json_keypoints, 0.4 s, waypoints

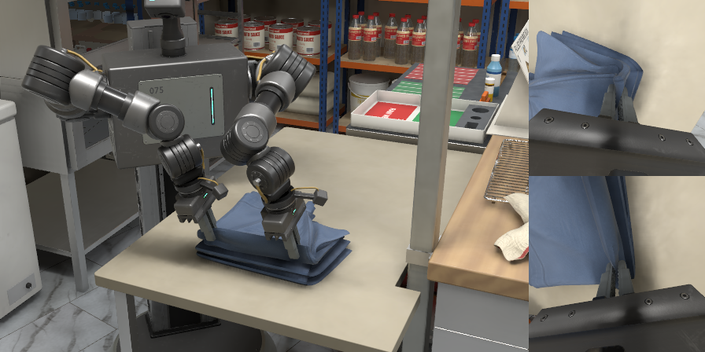R 478 -14 884, -7 30 -95, 72 -65 -25, 7. L 610 135 883, -8 27 -96, 72 -65 -25, 7. Base. Camera 1856 -308 1628, -88 27 -40, 30 96 -1
{"right": {"points": [486.3, -49.8, 998.5, 468.5, -5.3, 887.7, 487.9, -22.7, 880.9]}, "left": {"points": [620.0, 102.6, 998.3, 619.9, 126.7, 880.0, 600.5, 144.1, 886.6]}, "base": [0.0, 0.0, 0.000]}

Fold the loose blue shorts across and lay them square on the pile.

{"right": {"points": [491.0, -55.1, 993.3, 473.7, -11.7, 882.1, 491.4, -27.5, 875.9]}, "left": {"points": [626.2, 96.3, 993.6, 624.1, 121.9, 875.7, 606.4, 137.7, 882.1]}}
